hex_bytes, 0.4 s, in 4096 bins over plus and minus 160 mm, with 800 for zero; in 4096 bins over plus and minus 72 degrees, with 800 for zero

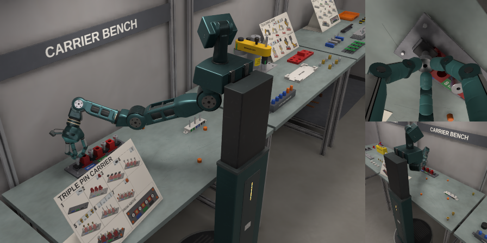R -505 1086 1499, 0 100 -1, 48 1 88, 14, tips 0 -16 153, 13 8 153, -13 8 152. Base. Camera 1174, -1 52 85, 100 1 0

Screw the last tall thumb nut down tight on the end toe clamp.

7F77F87E07FC7FCCAEE79800800800800800800800800800800800800
